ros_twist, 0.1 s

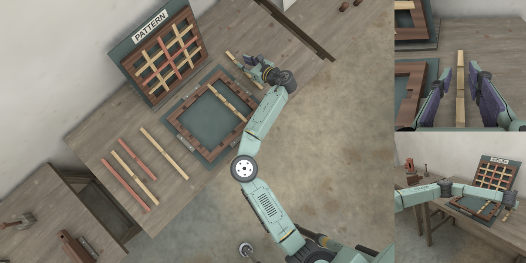R 891 -423 67, 80 -5 -60, -6 -100 0, 31. Base. Camera 655 91 1162, 14 -14 -98, -70 -72 0

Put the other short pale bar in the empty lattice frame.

twist: {linear: {x: 0.003, y: 0.001, z: -0.090}, angular: {x: 0.00, y: 0.00, z: 0.00}}
gripper: {position: 0.028}
cmd_vel: {linear: {x: 0.000, y: 0.000}, angular: {z: 0.00}}
